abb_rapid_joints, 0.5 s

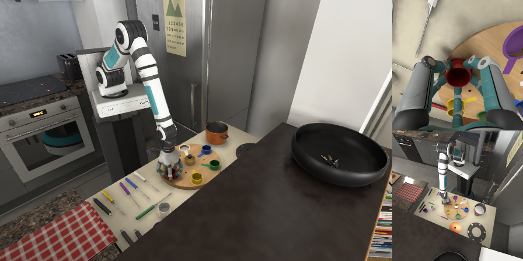R joints -16 44 115 1 21 -71, 492 131 47, -1 1 -100, 7 100 0, 47, tips 0 -30 146, 30 -9 146, 19 26 146, -18 26 146, -28 -9 145. Torso joints 773. Base. Camera 1231 -127 809, -73 40 -55, 48 88 0
MoveAbsJ [-16.5,44.3,115.3,1.4,20.8,-71.1], vmax, fine, tool0;
g_MoveTo 46.7;
Set_thumb [0.0,-29.9,146.3];
Set_index [30.0,-9.3,146.1];
Set_middle [19.4,26.1,146.5];
Set_ring [-18.3,25.8,145.7];
Set_little [-28.2,-8.8,145.4];
Set_torso [772.6];
Set_base [0.0,0.0,0.0];

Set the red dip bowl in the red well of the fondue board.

MoveAbsJ [-16.4,44.1,115.3,1.5,21.0,-71.2], vmax, fine, tool0;
g_MoveTo 51.1;
Set_thumb [0.0,-33.1,145.9];
Set_index [32.5,-9.6,145.8];
Set_middle [20.6,27.8,146.2];
Set_ring [-19.5,27.2,145.5];
Set_little [-29.3,-8.9,145.5];
